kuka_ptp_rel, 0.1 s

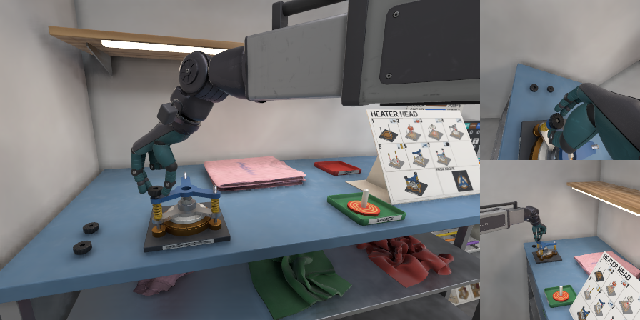R joints -44 87 97 11 -52 -19, 503 507 119, -1 -1 -100, 52 86 -1, 33, tips 15 23 122, 23 71 123, 7 72 123, -8 31 78, -18 32 70. Torso joints 715. Base. Camera 68 422 291, 95 -18 -26, -18 -98 2

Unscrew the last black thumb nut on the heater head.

PTP_REL {A1 -2.21, A2 0.01, A3 1.1, A4 -10.26, A5 -1.96, A6 17.59}
GRIP(33.1)
